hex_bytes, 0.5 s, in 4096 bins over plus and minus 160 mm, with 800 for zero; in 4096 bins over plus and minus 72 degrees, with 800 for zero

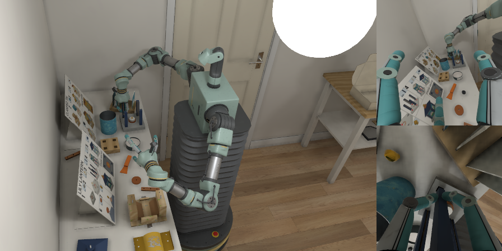R -303 1407 1752, 0 100 1, 97 0 26, 13, tips 0 -11 146, 14 7 147, -15 8 147. L -130 1123 1152, -42 7 90, 88 -22 43, 142, tips 0 82 147, 71 -41 147, -71 -41 147. Base. Camera 1491, 6 65 76, 100 -9 0

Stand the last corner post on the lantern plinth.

7F57F383B8177F17F2FF680080080080080080080D8017F4800800800800800800000800800800800800800800800800800800800
